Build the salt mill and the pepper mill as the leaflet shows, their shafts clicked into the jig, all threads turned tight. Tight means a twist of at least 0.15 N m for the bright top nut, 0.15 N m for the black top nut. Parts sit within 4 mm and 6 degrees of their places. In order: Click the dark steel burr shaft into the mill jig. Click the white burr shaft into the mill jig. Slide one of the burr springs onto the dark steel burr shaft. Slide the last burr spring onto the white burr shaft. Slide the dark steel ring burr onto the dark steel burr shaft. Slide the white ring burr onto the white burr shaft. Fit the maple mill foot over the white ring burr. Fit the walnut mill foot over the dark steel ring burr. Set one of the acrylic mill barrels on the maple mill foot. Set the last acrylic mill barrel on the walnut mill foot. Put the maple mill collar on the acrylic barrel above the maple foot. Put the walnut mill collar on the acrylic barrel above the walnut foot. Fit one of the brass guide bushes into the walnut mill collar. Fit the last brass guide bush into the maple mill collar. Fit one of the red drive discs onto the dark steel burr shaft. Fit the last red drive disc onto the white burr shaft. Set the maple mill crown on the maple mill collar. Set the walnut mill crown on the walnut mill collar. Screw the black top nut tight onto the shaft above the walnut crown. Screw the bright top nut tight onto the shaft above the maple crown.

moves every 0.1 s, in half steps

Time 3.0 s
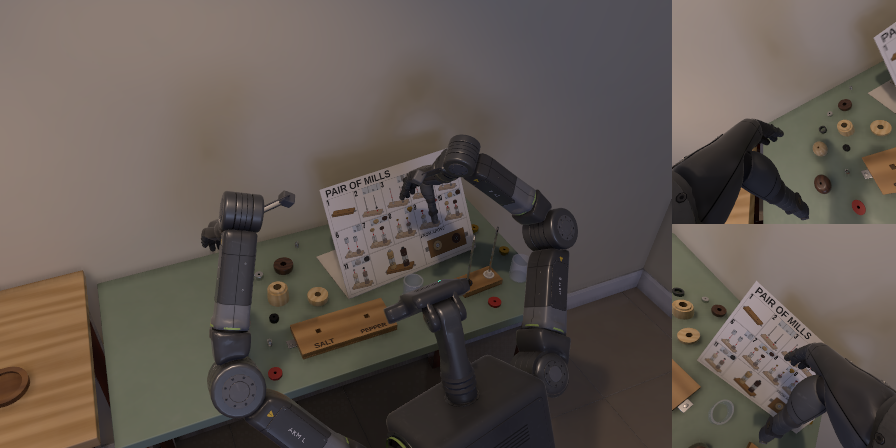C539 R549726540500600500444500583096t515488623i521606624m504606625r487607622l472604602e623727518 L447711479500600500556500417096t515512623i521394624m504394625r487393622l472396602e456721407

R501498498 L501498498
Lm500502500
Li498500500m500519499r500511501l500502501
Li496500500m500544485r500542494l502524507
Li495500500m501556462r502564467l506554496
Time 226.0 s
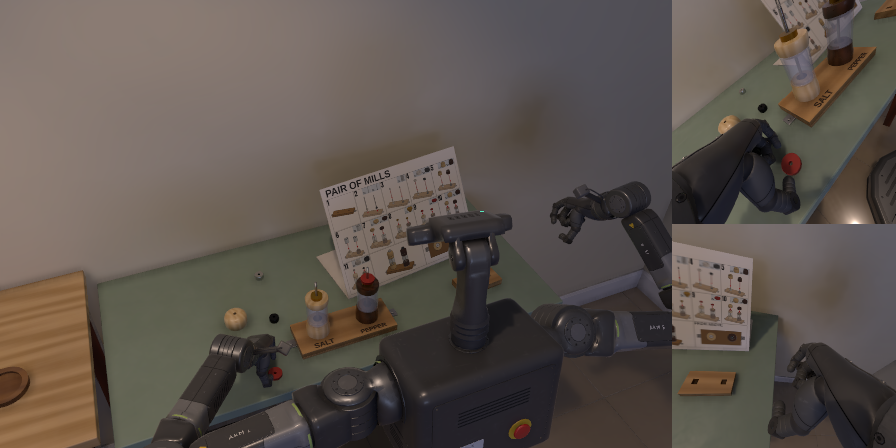C539 R636748542461592497493500600029t516517607i516577607m506543574r490540566l479540559e687746460 L461787466521598499497500400028t516483607i516423607m506456574r490460566l479461560e431728367

L502512500
L502512502
L502512500
L502512500
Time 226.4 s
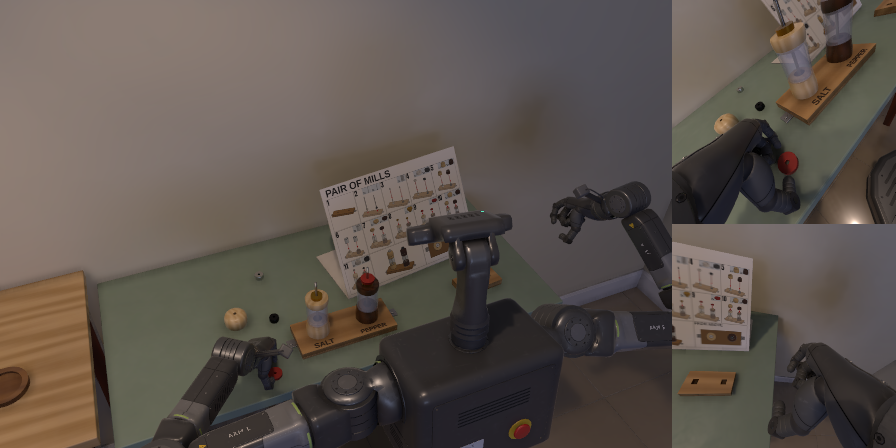C539 R636748542461592497493500600029t516517607i516577607m506543574r490540566l479540559e687746460 L461790466521598499497499400028t516483607i516423607m506456574r490460566l479461560e431728368

L502512500
L502512502
L502512502
L500512502
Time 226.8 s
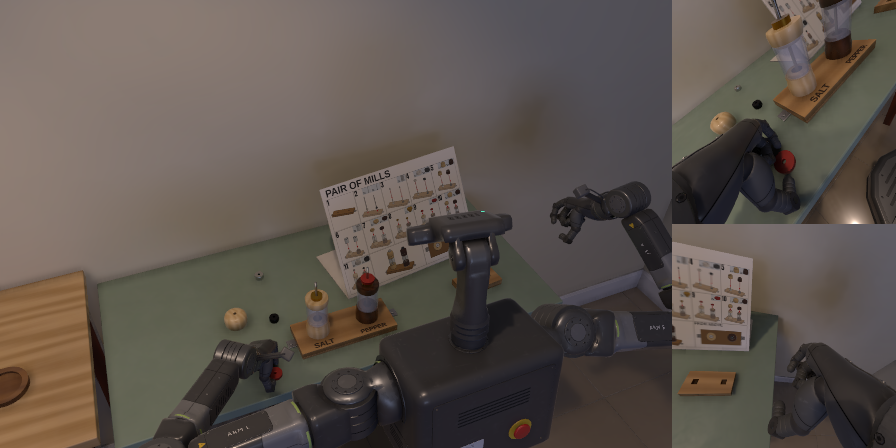C539 R636748542461592497493500600029t516517607i516577607m506543574r490540566l479540559e687746460 L462792466520598499497499400028t516483607i516423607m506456574r490460566l479461560e431728368

L500510500
L498508500
L498500500
hold
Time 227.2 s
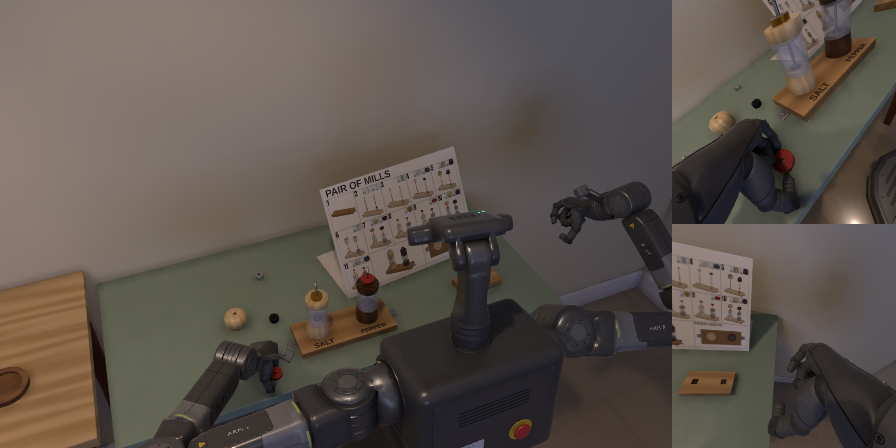C539 R637748542461592497493500600029t516517607i516577607m506543574r490540566l479540559e687746460 L462793466520598499497499400028t516483606i516423607m506456574r490460566l479461560e431728369

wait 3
Lt499501500
Lt500497500i500503500
Lt500495500i500505500
hold
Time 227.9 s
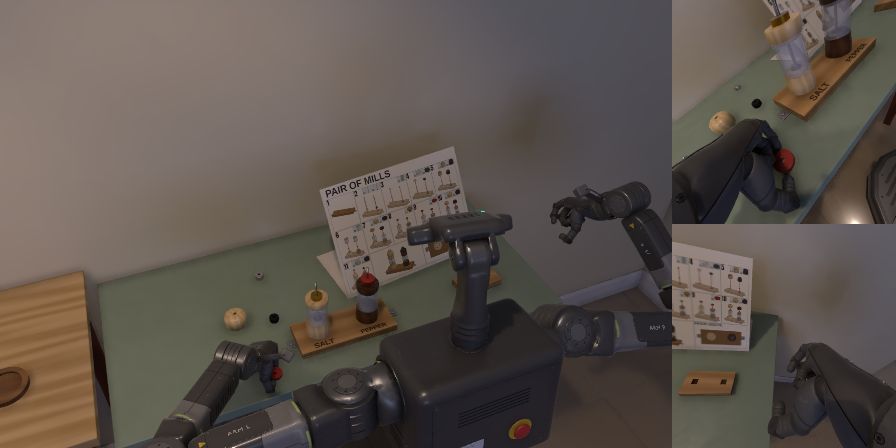C539 R636748542461592497493500600029t516517607i516577607m506543574r490540566l479540559e687746460 L462793466520598499497499400025t516481606i516425607m506456574r490460566l479461560e431728368

Li501505500
Lt501498500i501505500
Li501505500
Lt500499500i500505500
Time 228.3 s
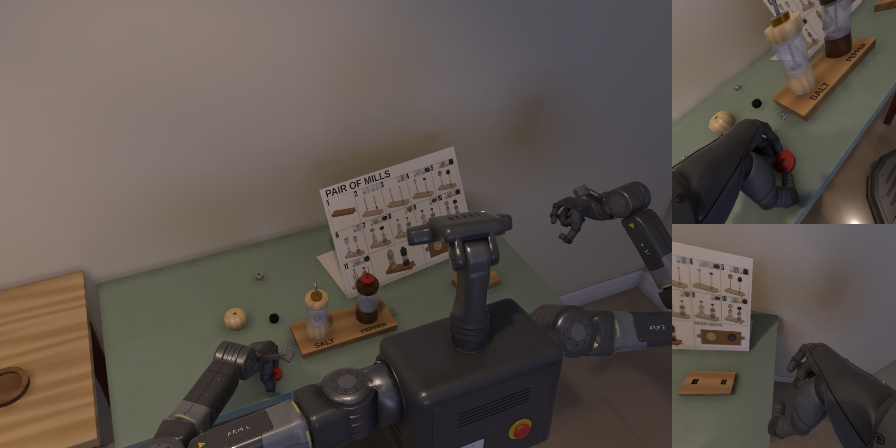C539 R636748542461592497493500600029t516517607i516577607m506543574r490540566l479540559e687746460 L462793466521598499497500400018t517477607i517431608m506456574r490460566l479461560e431728368

Li499500500
Lt500498499i500501499m500500499r500500499
Lt500496498i500503498m500500497r500500497l500500497
hold
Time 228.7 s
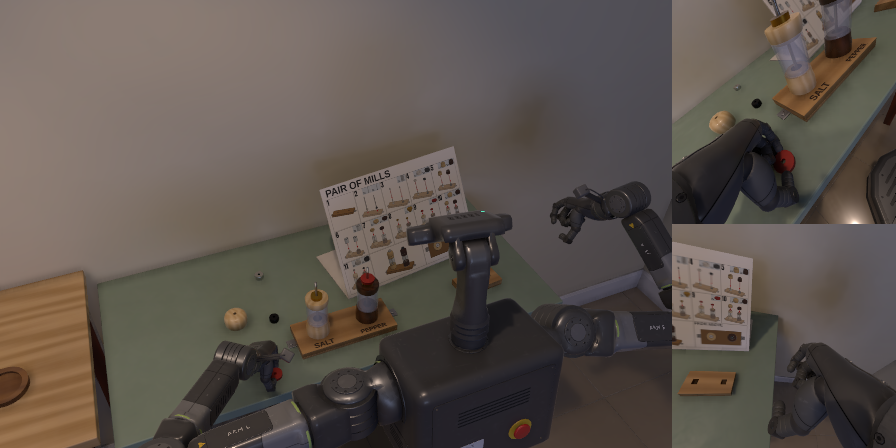C539 R636748542461592497493500600029t516517607i516577607m506543574r490540566l479540559e687746460 L462793466521598499497500400017t517476606i517432607m506456573r490460565l479461559e431728368

Lt500496499i501505499m500500497r500500497l501500497
Li501506499m500500497r500500497l501499497
Lm500500497r500500497
Lm500500497r500500497l500500498
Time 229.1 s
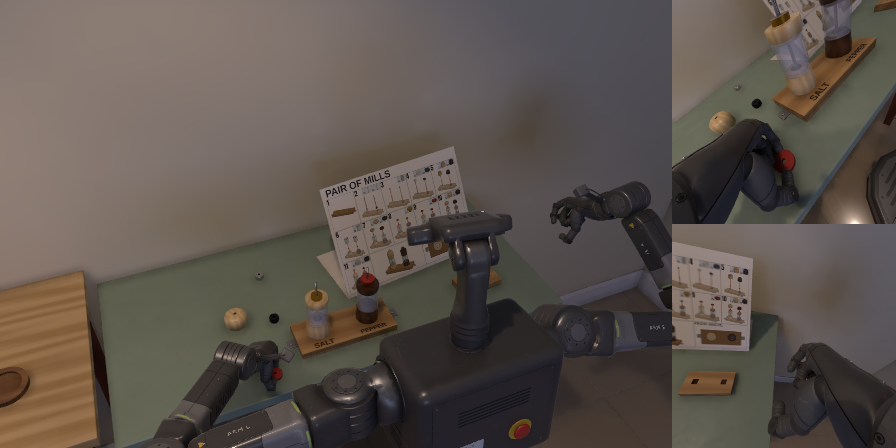C539 R636748542461592497493500600029t516517607i516577607m506543574r490540566l479540559e687746460 L462793466521598499497500400016t517476606i517432608m506456569r490460561l479460555e431728368

Lm500500497r500500497l500500498
hold
Lm500500497r500499497l500499498
hold
hold
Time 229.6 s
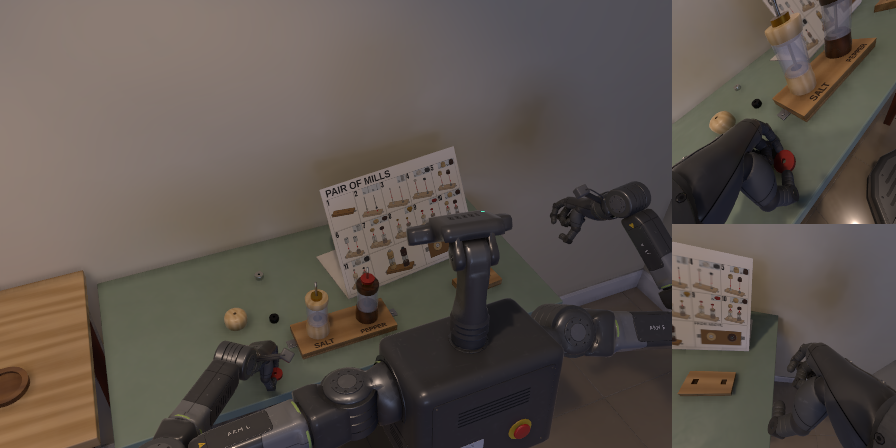C539 R636748542461592497493500600029t516517607i516577607m506543574r490540566l479540559e687746460 L462793466521598499497500400016t517475607i517432608m506456565r491459557l479460552e431728368

L500494502m500499498r499499499l500499499
L500486500
L499466504
L500446510r500498499
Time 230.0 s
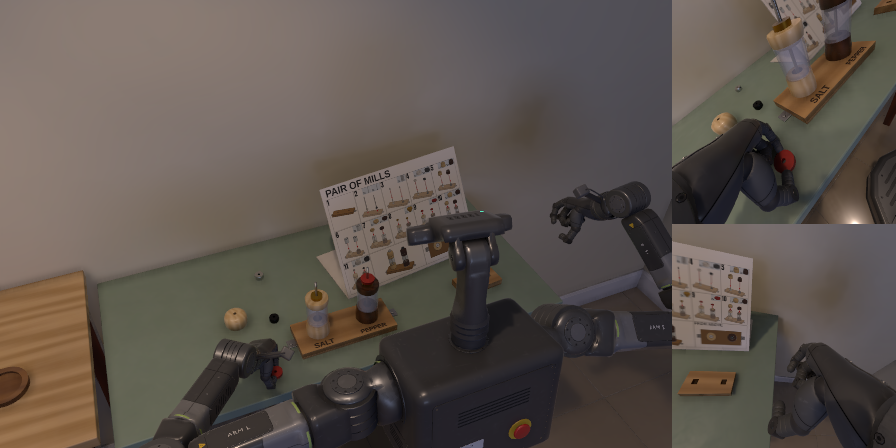C539 R636748542461592497493500600029t516517607i516577607m506543574r490540566l479540559e687746460 L462790466521598499498500400017t517475606i517432608m506455563r490459557l478459551e431728368

L506422523
L512404535
L518394546
L523390551500500500500
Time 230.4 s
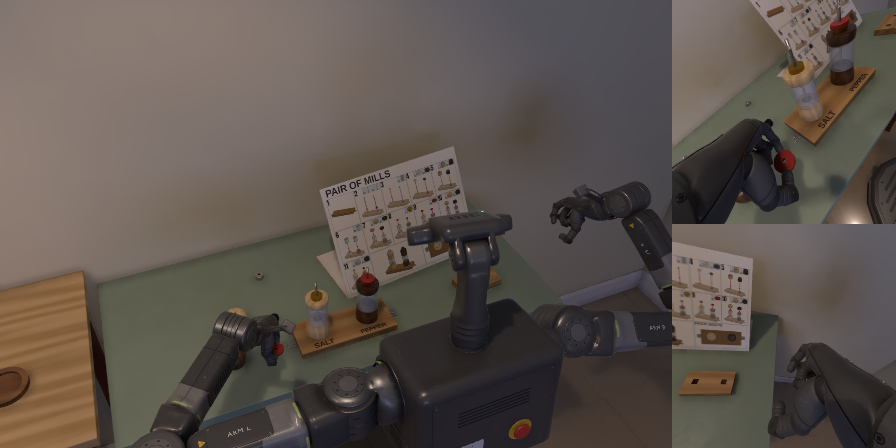C539 R636748542461592497493500600029t516517607i516577607m506543574r490540566l479540559e687746460 L464773471520598499498500400017t517475606i517432608m506455563r490457556l478459551e429728373

L531390552
L537392552
L547396553e481476606
L555404557e486464609
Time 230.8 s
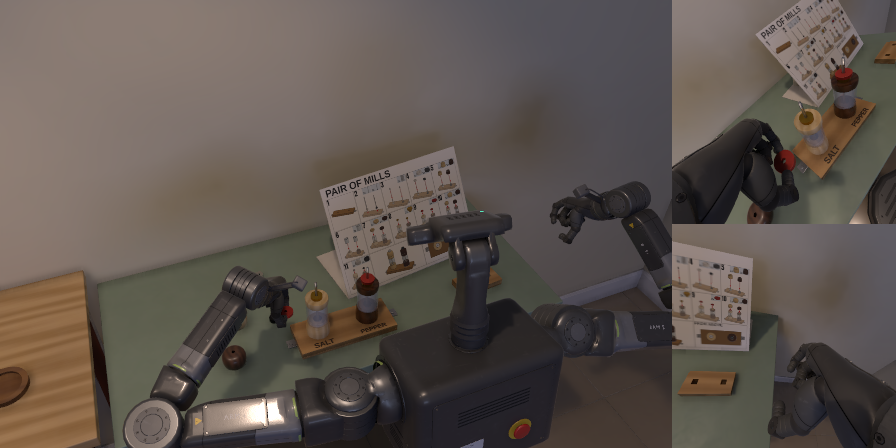C539 R636748542461592497493500600029t516517607i516577607m506543574r490540566l479540559e687746460 L471753481520598499498500400017t517475606i517432608m506455563r490457556l478459551e424726390

L564420561
L568442561
L561474554
L543500540
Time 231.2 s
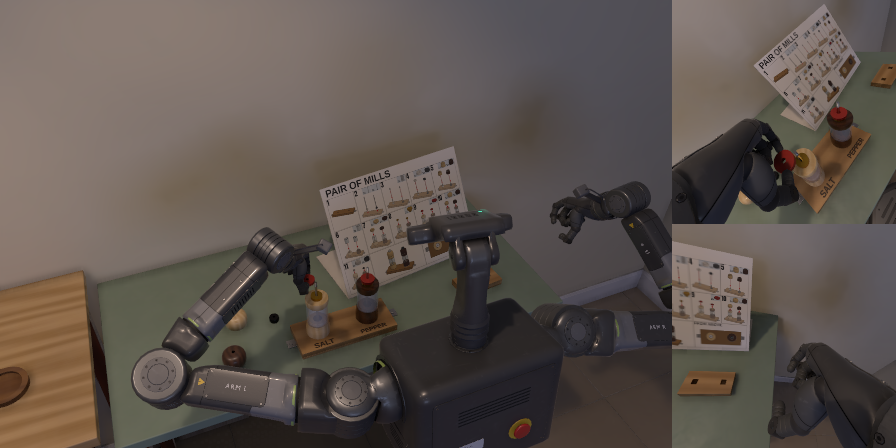C539 R636748542461592497493500600029t516517607i516577607m506543574r490540566l479540559e687746460 L483741493520598499497499400017t517475606i517432608m506455563r490457556l478459551e424719411

L522516522
L507518507
L498512500
L496508497
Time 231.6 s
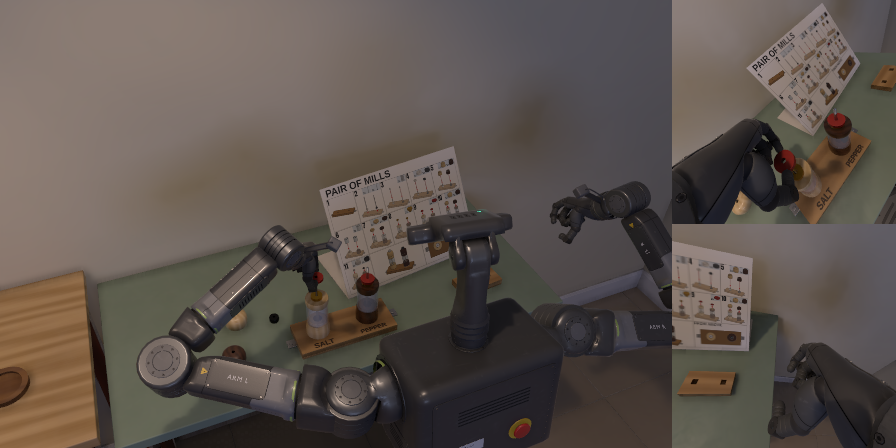C539 R636748542461592497493500600029t516517607i516577607m506543574r490540566l479540559e687746460 L486744496520598499498500400017t517475606i517432608m506455563r490457556l478459551e424719415

hold
hold
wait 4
L496498497
hold
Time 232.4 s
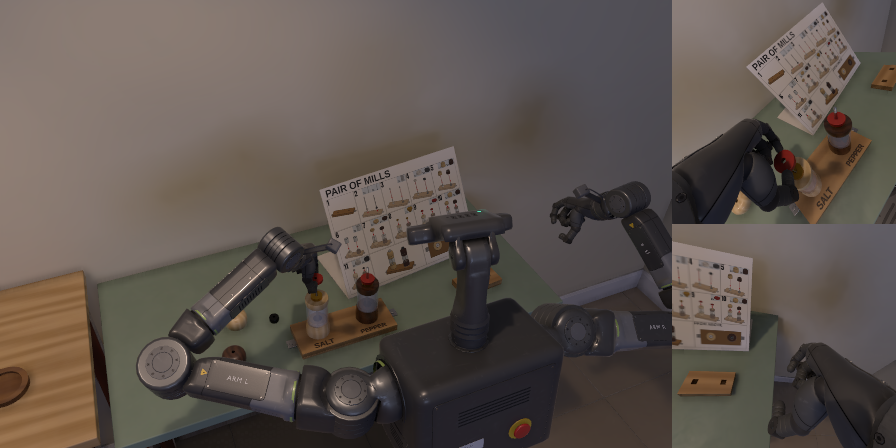C539 R636748542461592497493500600029t516517607i516577607m506543574r490540566l479540559e687746460 L486744495520598499498500400017t517475606i517432608m506455563r490457556l478459551e424720415

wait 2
L500500500
L500502500t499498499i501506497
L500506500
L498508498
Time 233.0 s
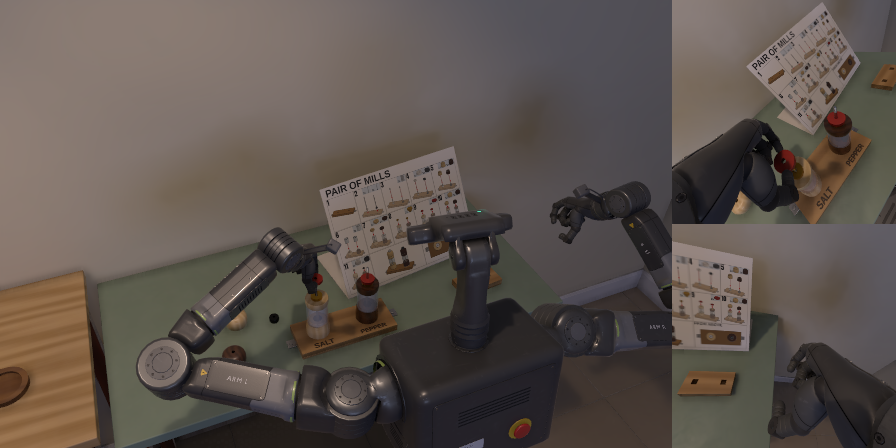C539 R636748542461592497493500600029t516517607i516577607m506543574r490540566l479540559e687746460 L486745495520598499498500400017t517475607i517432608m506455563r490457556l478459551e424720415

L498510498
L498510498
L498512500
L498512500
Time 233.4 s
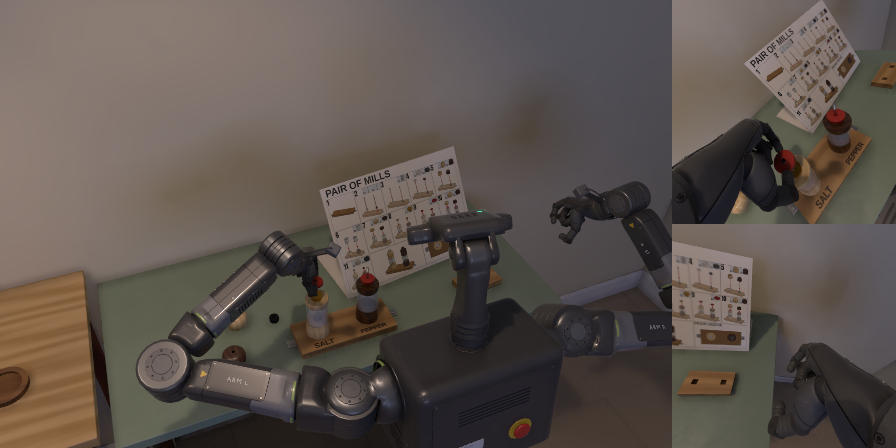C539 R636748542461592497493500600029t516517607i516577607m506543574r490540566l479540559e687746460 L486747495520598499498500400017t517475607i517432608m506455563r490457556l478459551e424721414

L498512500
L498510500
L498510500
L498510500
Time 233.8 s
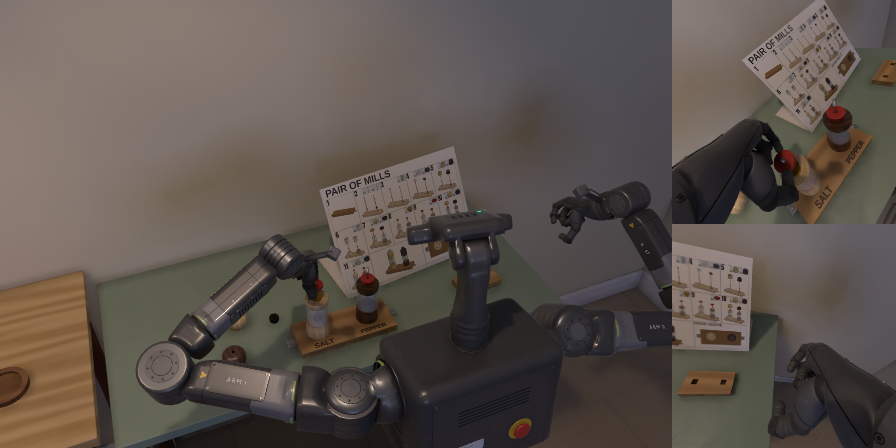C539 R636748542461592497493500600029t516517607i516577607m506543574r490540566l479540559e687746460 L486749495520598499497500400017t517475607i517432608m506455563r490457556l478459551e424722414

L498512500
L498512500
L500512498
L500512498
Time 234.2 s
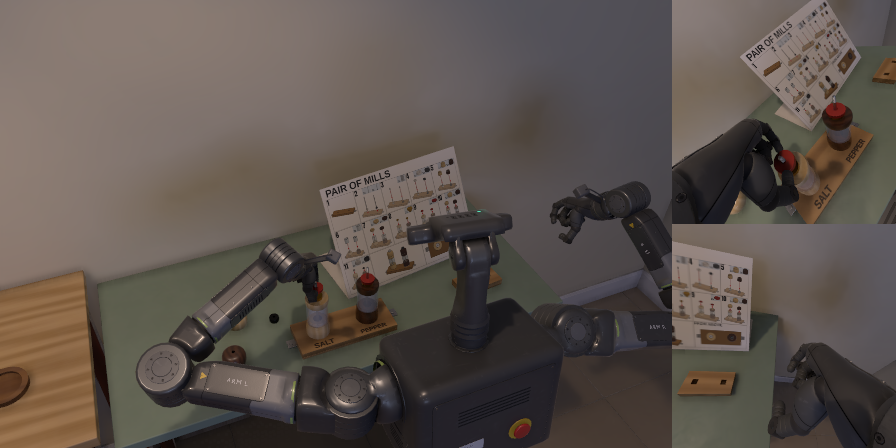C539 R636748542461592497493500600029t516517607i516577607m506543574r490540566l479540559e687746460 L486752495520598499498500400017t517475607i517432608m506455563r490457556l478459551e424723414

L498512498
L498510500
L498510500
L498512500e500498498
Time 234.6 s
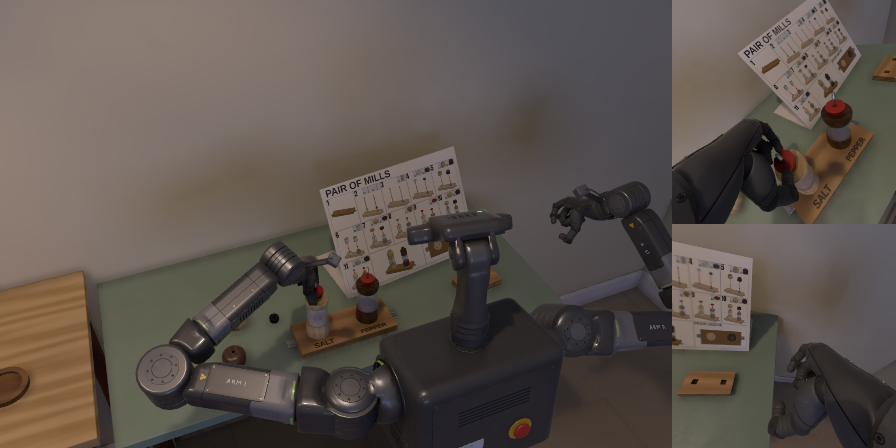C539 R636748542461592497493500600029t516517607i516577607m506543574r490540566l479540559e687746460 L486754495520598499498500400017t517475607i517432608m506455563r490457556l478459551e424723413

L498512500
L498508500
L500504500
hold
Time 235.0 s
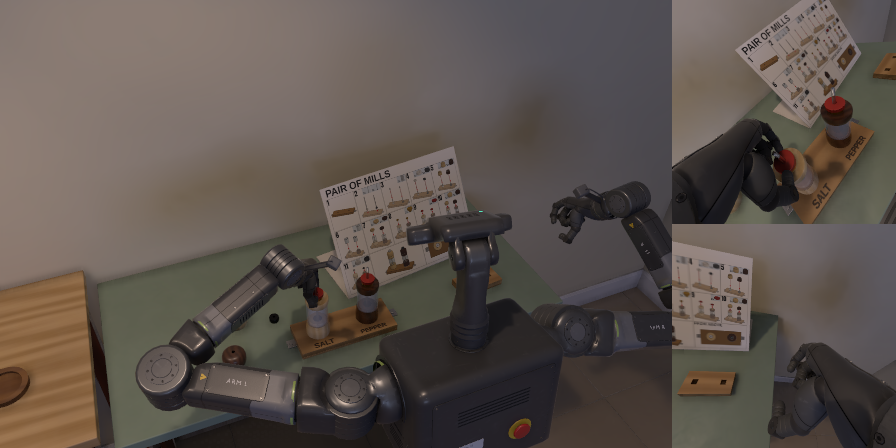C539 R636748542461592497493500600029t516517607i516577607m506543574r490540566l479540559e687747460 L486756495520598499498500400017t517475607i517432608m506455563r490457556l478459551e424723413

hold
hold
L498500498500496500500t499498499i501504498
L498500498500494500500t499499500i500501500
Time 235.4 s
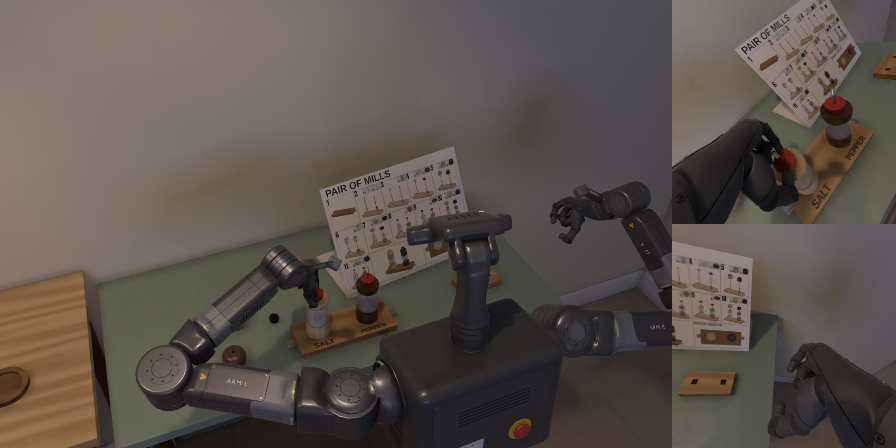C539 R636748542461592497493500600029t516517607i516577607m506543574r490540566l479540559e687747460 L486756495520598499498500400017t517475607i517432608m506455563r490457556l478459551e424723413

Lt500501500i500499500
L498498500500498500500t500502500i500499500
L496490499t500503500i500498500
L494480499t500503500i500498500
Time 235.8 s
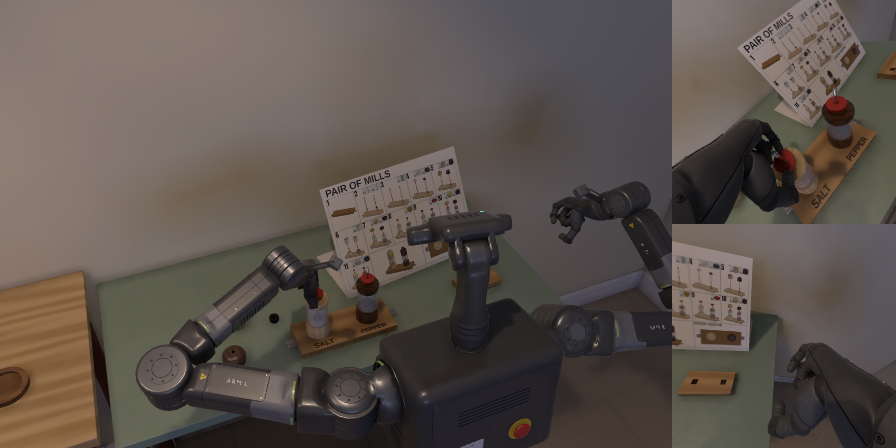C539 R636748542461592497493500600029t516517607i516577607m506543574r490540566l479540559e687747460 L486756495520598500500500400019t517477607i517431608m506455563r490457556l478459551e424723413

L492462501500502500500t499506500i499493500m500501502r500501502l500501502
L490446500500504500500i499493500m500501506r500502504l500501503
L490434500500504500500m500502507r500501503
L490434498500504500500m500501507r500501506l501501505
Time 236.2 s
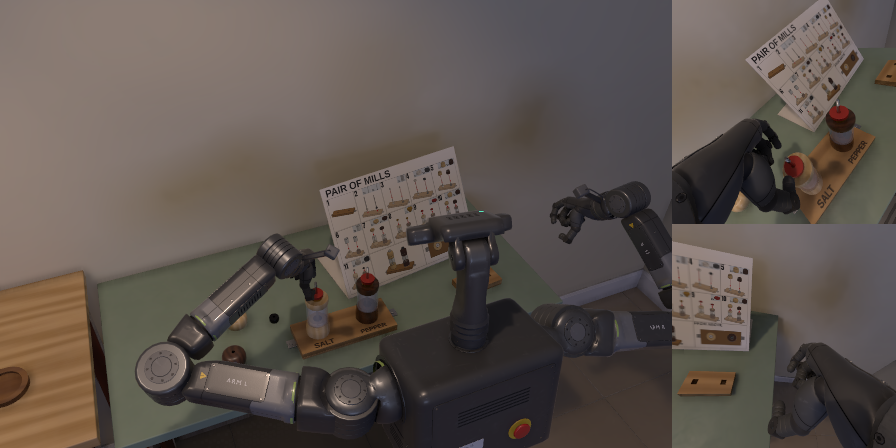C539 R636748542461592497493500600029t516517607i516577607m506543574r490540566l479540559e687747460 L485747495520598499499500400028t516483607i516424608m506457568r490459559l478460554e424721413

L494446499m500500505
L496464499m500499504r500500504l500500503
L498482500r500500502l500500502
L498492500r500500502
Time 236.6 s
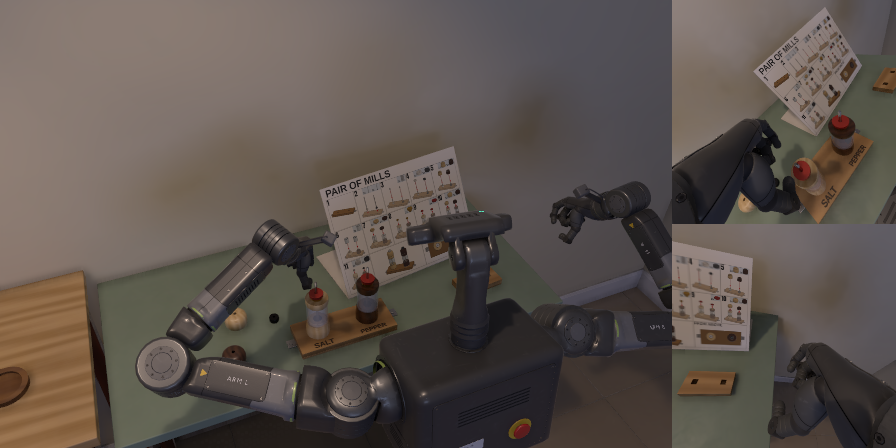C539 R636748542461592497493500600029t516517607i516577607m506543574r490540566l479540559e687747460 L484739495520598499498500400029t516483607i516423608m506457574r490459564l478460558e424718415

hold
Ll500500501
Lr500501501
Lt500500501i499499502
Lt501504508i498493510
Lt502514515i499483516
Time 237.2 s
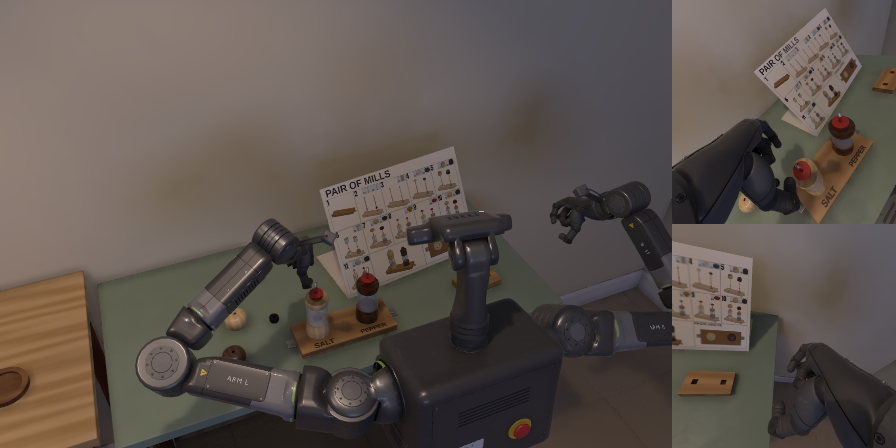C539 R636748542461592497493500600029t516517607i516577607m506543574r490540566l479540559e687747460 L484739495520598499498500400033t517485611i515418615m506456574r490460566l478460559e424718415

Lt500523515i500478513
Lt500524508i501483506
Lt499515502i501489500
Lt498507499
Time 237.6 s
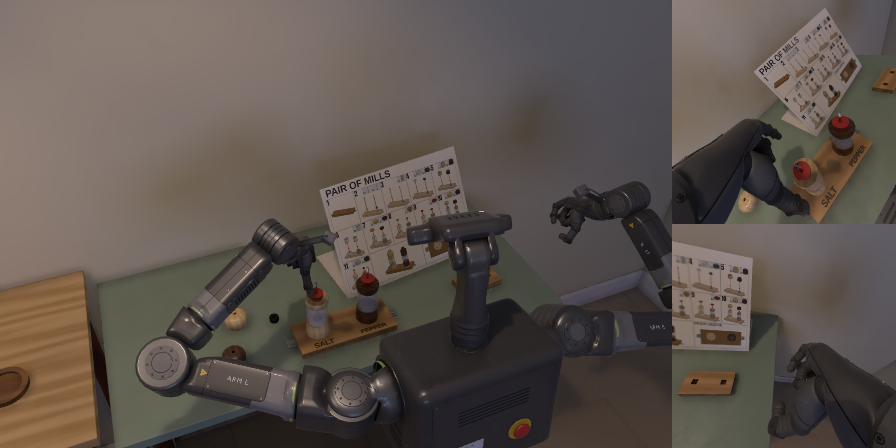C539 R636748542461592497493500600029t516517607i516577607m506543574r490540566l479540559e687747460 L484739495520598499498500400069t517510623i515396624m506456574r490460566l478460559e424718415

hold
hold
Lt500501500
hold
hold
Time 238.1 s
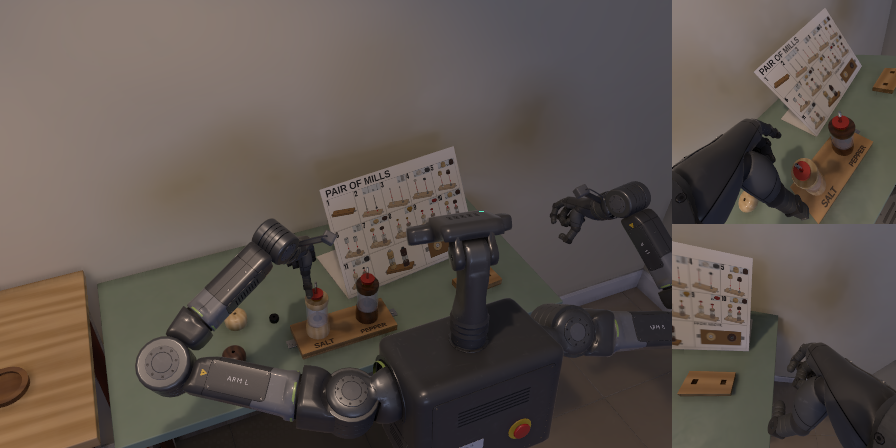C539 R636748542461592497493500600029t516517607i516577607m506543574r490540566l479540559e687747460 L484739495520598499498500400072t515512623i515395624m506456574r490460566l478460559e424718415

hold
L486508501500498500500t500492502i500509502
L469518504500494498500t500498501
L441538510500488498500t500492502i500514502m500500499r500500499l501500499e494518464
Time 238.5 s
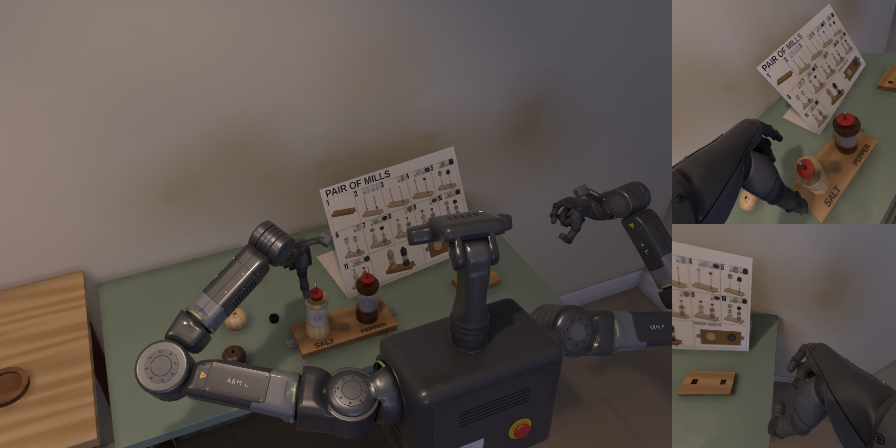C539 R637748542461592497493500600029t516517607i516577607m506543574r490540566l479540559e687747460 L481741496521598500500500400064t515508624i515403625m506456574r490460566l478460559e424719413

L418552514501482496500t500495500i500503500m500500501r500499500l501501500e494524454
L402562515501480496500t500494501i500503500m499500500r500499500e495524448
L397566516501478496500t500490501i500507501m500500498r500500498l500500499
L396568515501478496500t500501500i500499500m500500501r500501500l500500501
